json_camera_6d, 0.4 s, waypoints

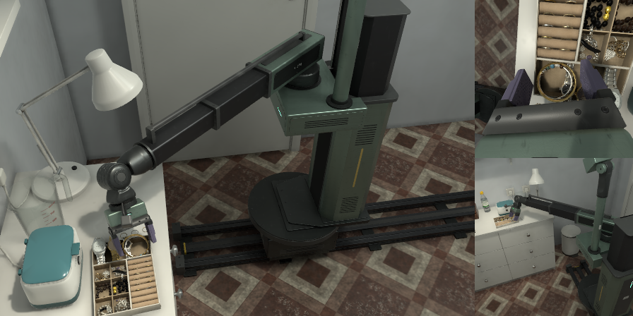R -260 218 1219, 24 94 24, -87 32 -38, 76. Base. Camera 1016, 1 -75 -66
{"arm": {"position": [-0.260, 0.218, 1.219], "rotation": [0.431, 0.115, -0.895, -0.869, 0.320, -0.377], "gripper": 0.076}, "base": [0.000, 0.000, 0.000]}

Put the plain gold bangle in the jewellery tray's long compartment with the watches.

{"arm": {"position": [-0.260, 0.214, 1.217], "rotation": [0.422, 0.074, -0.903, -0.869, 0.317, -0.380], "gripper": 0.076}, "base": [0.000, 0.000, 0.000]}
